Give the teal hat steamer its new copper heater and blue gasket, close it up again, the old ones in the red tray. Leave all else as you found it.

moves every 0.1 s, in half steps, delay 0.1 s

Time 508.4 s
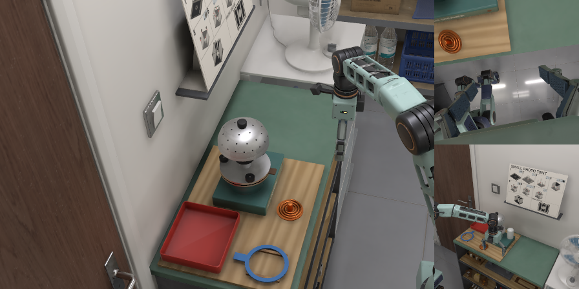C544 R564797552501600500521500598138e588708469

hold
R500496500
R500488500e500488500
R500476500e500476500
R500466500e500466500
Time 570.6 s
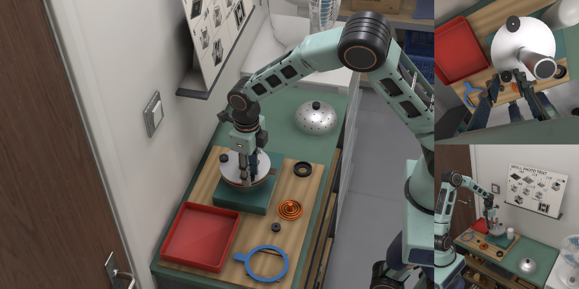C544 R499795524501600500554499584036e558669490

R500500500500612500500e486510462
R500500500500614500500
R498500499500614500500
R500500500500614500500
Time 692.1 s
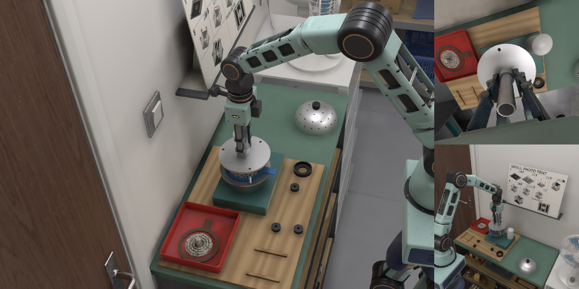C544 R495786540501600500532499595033e559669499

R500502500
hold
hold
R502508501
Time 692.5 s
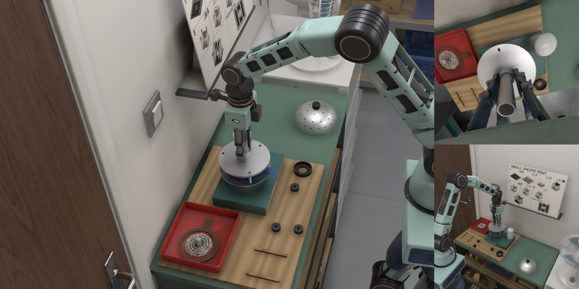C544 R495788539501600500532500595033e558670500

R502518501
R500526500
R500524500
R501520498
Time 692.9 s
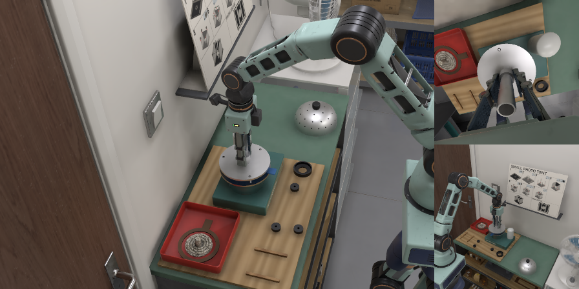C544 R495792539501600500532500595033e556671500

R500514500
R500506500
R500500500
hold
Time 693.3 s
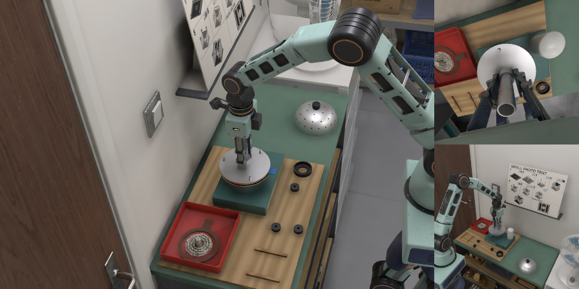C544 R495795539501600500532500595033e555673501

hold
R501500498500500500517
hold
hold
hold
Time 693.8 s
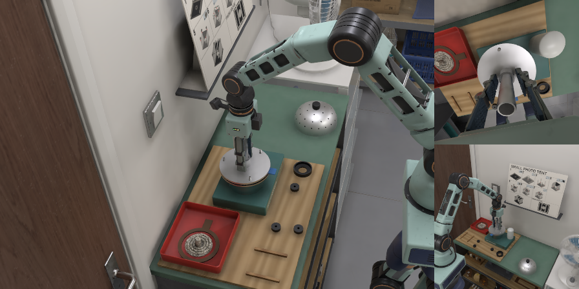C544 R496795539501600500532500595051e555673501

R500488500
R500464500
R500436500
R500414500
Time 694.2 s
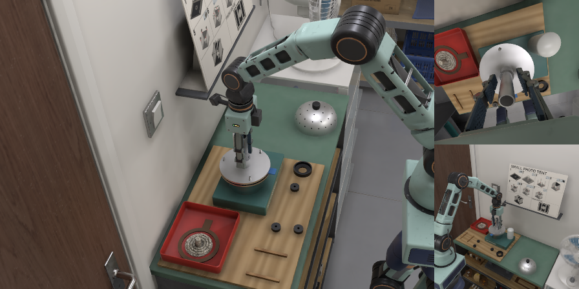C544 R496790539501600500531500595050e557671500

R499406502
R502414501
R507430500
R520456497
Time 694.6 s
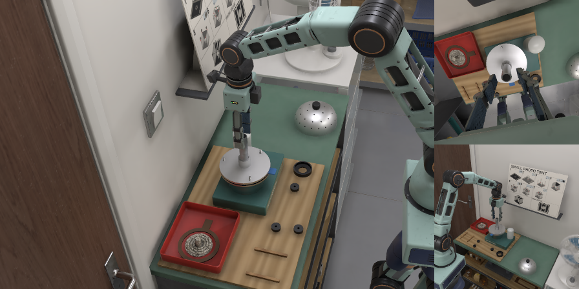C544 R496771539500600500532500595050e564666498

R531490486500502497497
R540522465
R539548446500504500495
R535564438
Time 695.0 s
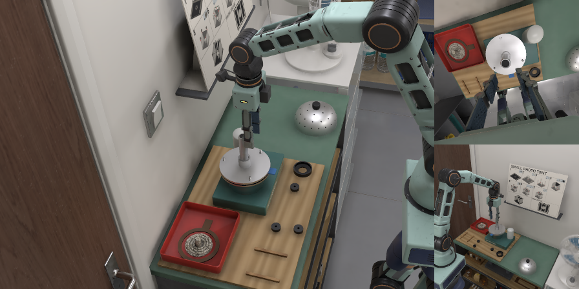C544 R503771534501600500533499594046e570662496

R530574435500504500500
R524578435
R523580437500504500495
R521580440
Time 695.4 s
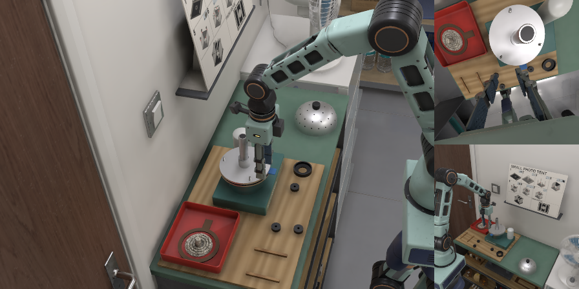C544 R509787520501600501535499594044e572661492

R518582443498502499500
R517586445498504499500
R514584453500504500496
R512576461
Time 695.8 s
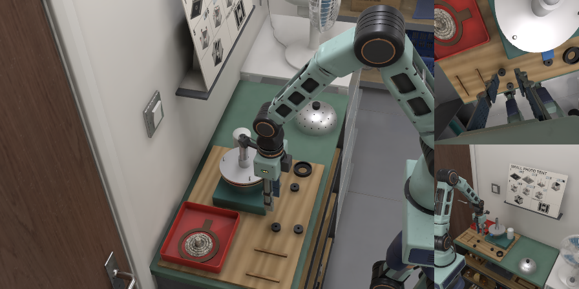C544 R513803509501600500538499593040e564665489

R508562473499502502500
R504544485499502502500
R502526494
R501510498
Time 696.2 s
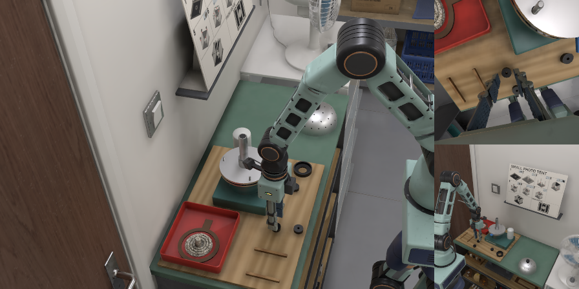C544 R515818503501600501539499592036e555671488

hold
hold
hold
R500514500500502500500
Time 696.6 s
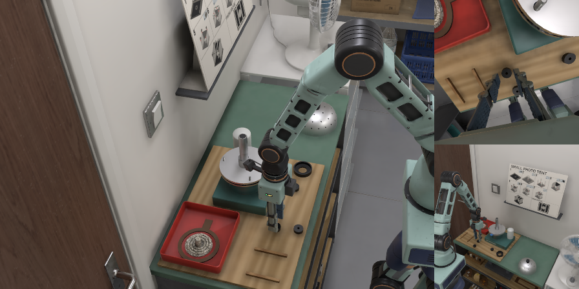C544 R515819503501600500539499592036e555671488

R499526502500504500500
R499526502
R500518500
R501510498
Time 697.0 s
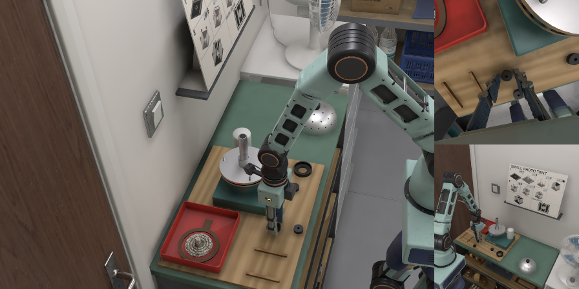C544 R514823503501600500541499591036e551674489

hold
R500500500
R500500500500500500464
hold
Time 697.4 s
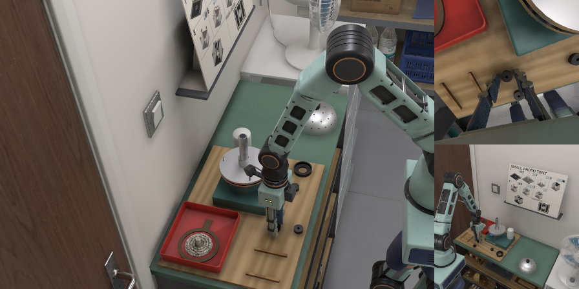C544 R515824503501600500541499591036e551675489

hold
hold
hold
hold
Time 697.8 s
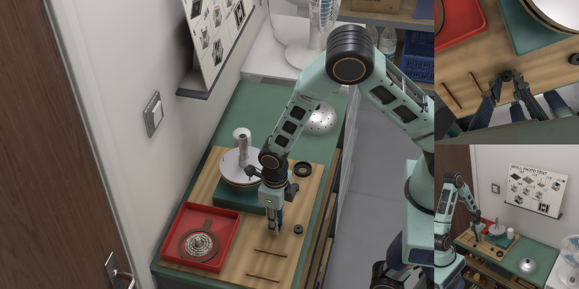C544 R515824503501600500541499591025e551675489

hold
hold
R499478502500482500500
R499456504500460500500
R500436510500434500500
